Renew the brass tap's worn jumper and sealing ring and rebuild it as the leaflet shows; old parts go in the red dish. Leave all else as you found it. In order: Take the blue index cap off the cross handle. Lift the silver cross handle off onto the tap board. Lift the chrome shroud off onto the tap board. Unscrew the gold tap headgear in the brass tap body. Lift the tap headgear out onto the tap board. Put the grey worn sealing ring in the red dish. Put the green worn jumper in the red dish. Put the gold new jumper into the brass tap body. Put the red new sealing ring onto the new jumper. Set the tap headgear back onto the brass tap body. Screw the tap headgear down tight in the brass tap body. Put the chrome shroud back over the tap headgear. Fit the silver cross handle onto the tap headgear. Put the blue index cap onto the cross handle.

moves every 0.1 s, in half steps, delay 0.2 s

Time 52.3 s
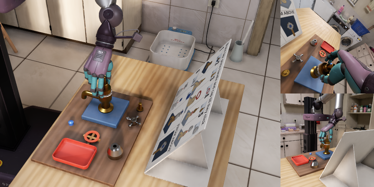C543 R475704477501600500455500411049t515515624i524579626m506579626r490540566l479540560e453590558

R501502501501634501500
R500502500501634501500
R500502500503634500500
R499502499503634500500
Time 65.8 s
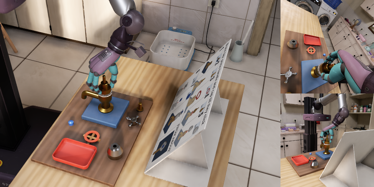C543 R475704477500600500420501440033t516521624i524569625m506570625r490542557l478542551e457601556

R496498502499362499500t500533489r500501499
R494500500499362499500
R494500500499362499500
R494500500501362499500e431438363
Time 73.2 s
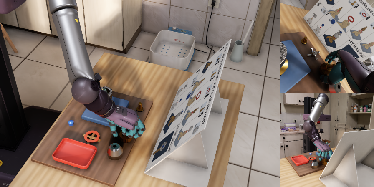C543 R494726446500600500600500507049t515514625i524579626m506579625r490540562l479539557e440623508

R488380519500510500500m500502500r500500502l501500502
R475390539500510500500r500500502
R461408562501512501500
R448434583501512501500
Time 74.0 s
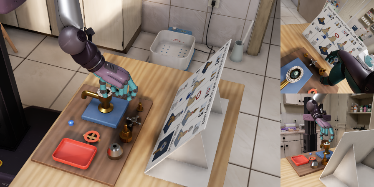C543 R486693460501600500600499494059t515509625i524584626m506584625r490540566l479539560e441588525

R460546561501508501500
R476542535500506500500
R489528517
hold
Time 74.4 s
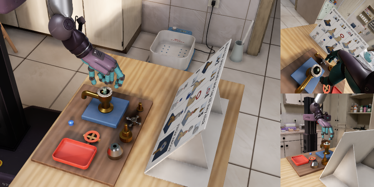C543 R476696475500600500599500488059t515509625i524584626m506584625r490540566l479539560e439580532

hold
hold
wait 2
R500502500
hold
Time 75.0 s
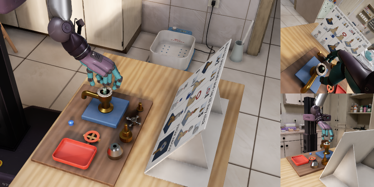C543 R475700477500600500599500487059t515509625i524584626m506584625r490540566l479539560e440581532

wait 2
R500518500500500497500
R501534501
R501544501501500496500
R500540500500500497500
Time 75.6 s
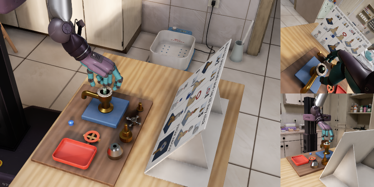C543 R475701477501600500599499487059t515509625i524584626m506584625r490540566l479539560e440581532

R499526499
hold
hold
R499502501t500505500i500495500m500495500
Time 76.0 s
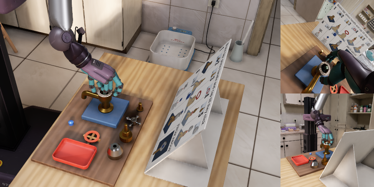C543 R476707477502600500599498487059t515509625i524584626m506584625r490540566l479539560e442586529

hold
Rt500505500i500495500m500495500
Rt500504500i500495500m500495500
Rt500504500
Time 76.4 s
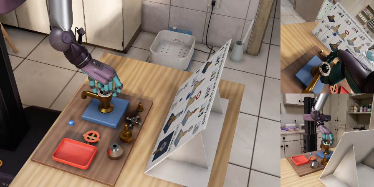C543 R476708477502600500599498487051t515513625i524579626m506580625r490540566l479539560e442586529

Rt499500500i500499500m500499500
Rt500504500i499498500m500499500r500500499l500501499
Rt500507499i499497499m500498499r500500497l500500497
Rt501507499
Rt501508499i500495499m500496499r500500497l501500497
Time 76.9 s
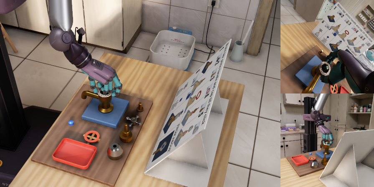C543 R476708477502600500599498487047t515515625i524577626m506577625r490540566l479539560e442586529

Rr500500497l501501497
hold
Rr500500497l500500498
Rl500500498
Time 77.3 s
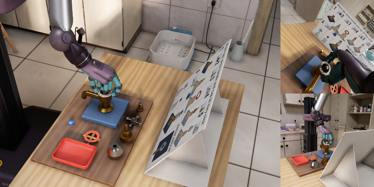C543 R476708477502600500599498487044t515516624i524576625m506576625r490540562l479539556e442586529

R497498500
R497484500500500503500r500501498l500501499
R499464499502502504500
R498432496502504504500
R494410486500506503500r500502499l500501499
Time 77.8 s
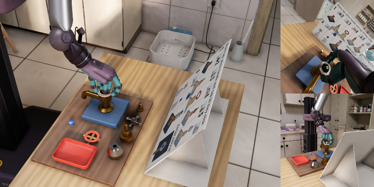C543 R476707477502600500599498487044t515516624i524576625m506576625r490540559l479540553e442586529

R477410457499508501500
R463432428500508500500
R449476402500508500500
R445516389500508500500
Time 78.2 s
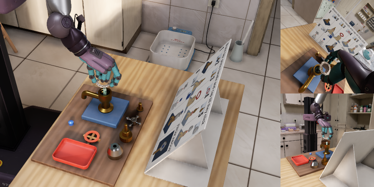C543 R475693474500600500599500484044t515516624i524576625m506576625r490542557l478541552e438577533

R445552389500508500500
R446572393500508500500
R449584402500508500500
R452590407500510500500
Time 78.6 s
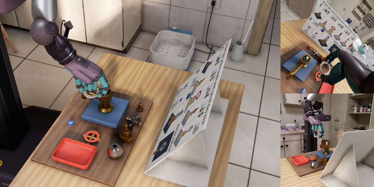C543 R466693457500600500598500479044t515516624i524576625m506576625r490543557l478541552e435582523

R455596413499510499500
R459602418499510499500
R466604436499508499500
R474600454499508499500
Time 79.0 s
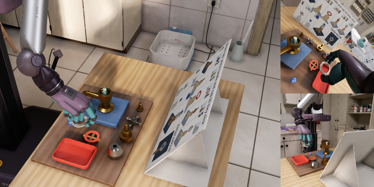C543 R458708440499600501597501474044t515516624i524576625m506576625r490543557l478541552e433597508

R486582476499506499500
R494558489
R499532499
hold
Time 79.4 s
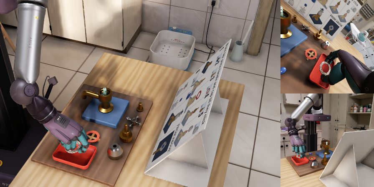C543 R453725430500600501595500470044t515516624i524576625m506576625r490543557l478541552e429613499

R499504501
hold
hold
Rt500504500i500498500m500498500
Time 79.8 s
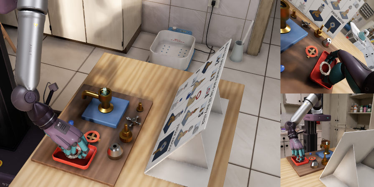C543 R453729430500600500595500469044t515516624i524576625m506576625r490543557l478541552e429616498

Rt500501500i500499500m500499500
Rt500498500i500502500m500502500
Rt500497500i500504500m500504500
Rt500497500
Rt500498500r500499501l500499501
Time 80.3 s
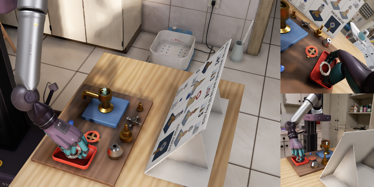C543 R453729430500600500595500469047t515515625i524577625m506577625r490543557l478541552e429616498

Rm500501500r500498503l501498503
Rm500501500r500497504l501498503
R499488501r500499506l501499505
R500462503l500500504
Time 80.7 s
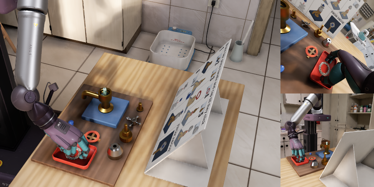C543 R453729430500600500595500469052t515512625i524580625m506580625r490541559l479540554e429616498

R506436517t500512500i499488500m500488500r500500505l500500504
R517422540
R531422567t500512500i500488500m500488500
R539430585t500504500i500495500m500495500
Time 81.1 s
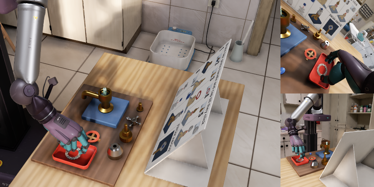C543 R453723430500600500595500469048t515514625i524578625m506578625r490540565l479539558e429612499

R544440597t500504500i500496500m500496500
R547448603t500500499i500499500m500499500
R550456606t500505498i500497499m500497499r500501498l500500499
R550460606t500503500i500499500m500499500r499500500l501500500
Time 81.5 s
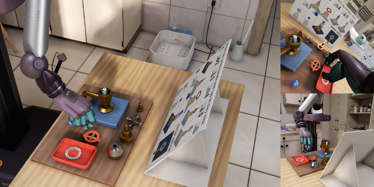C543 R461709445500600500595500469024t515526625i524565625m506566625r490540566l479539560e434597510

R548466607t500504500i500499500m500498500r500500499l500500499
R547470606t500505499i500498499m500498499r500500497l500500498
R544478597t500500501i500501500m500501500r500500501l500500501
R536488579t500498501r500500501l500500501
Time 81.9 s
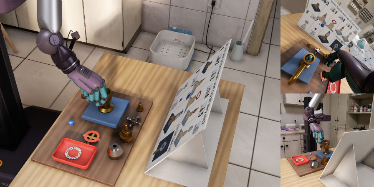C543 R468703461500600500595500469020t515529624i524564625m506564625r490540566l479539559e438585523

R523496554i500502501
R511500529t500499500
R505500513
hold
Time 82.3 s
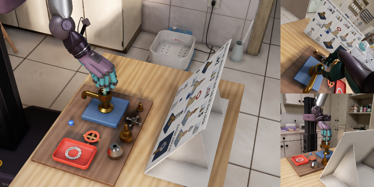C543 R475700476500600500595500469020t515529625i524565625m506565625r490540566l479539559e439579533

hold
hold
R499514499
R499526499
R497532500
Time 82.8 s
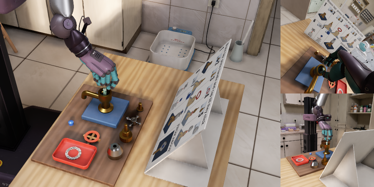C543 R476700477500600500595500469021t515529624i524565625m506565625r490540566l479539559e439578534

R497530500
R497520500
hold
hold
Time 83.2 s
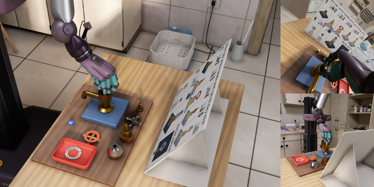C543 R476704477500600500595500469021t515529624i524565625m506565625r490540566l479539559e441581532

Rt500505500i500495500m500496500
R499502501
Rt500505500i500495500m500495500
Rt500505500i500495500m500495500
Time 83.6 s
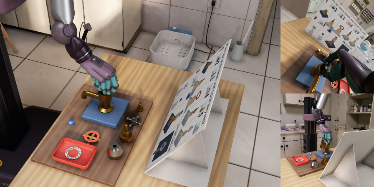C543 R475705477500600500595500469017t515531625i524563626m506563625r490540566l479539559e441582532

Rt500505500i500495500m500495500
Rt500505500i500494500m500495500
Rt500500499m500495500
Rt500503499i500498499m500499500
